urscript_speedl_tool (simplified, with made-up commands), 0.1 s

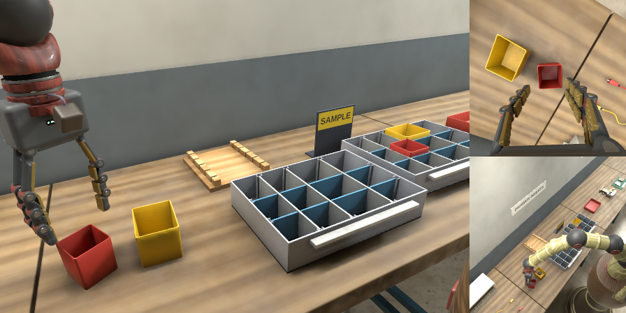R -254 266 384, -1 100 0, -61 -1 -79, 76. Camera 369, -2 43 90, 100 5 0

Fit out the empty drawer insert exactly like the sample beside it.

speedl(in_tool([0.051, 0.012, 0.040, 0.00, 0.00, 0.00]), a=5)
rq_move(107)
